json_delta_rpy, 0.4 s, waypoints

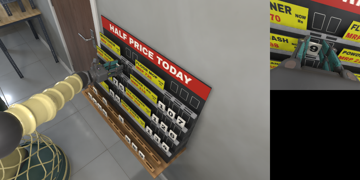R 709 388 316, 64 75 -18, 75 -66 -7, 39. Base. Camera 939 -359 989, -11 66 -74, 99 17 -1

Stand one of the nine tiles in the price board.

{"arm": {"position": {"x": 1.5, "y": -1.0, "z": -5.0}, "rotation": {"roll": -2.3, "pitch": 1.1, "yaw": 0.0}, "grip": 0.27}}
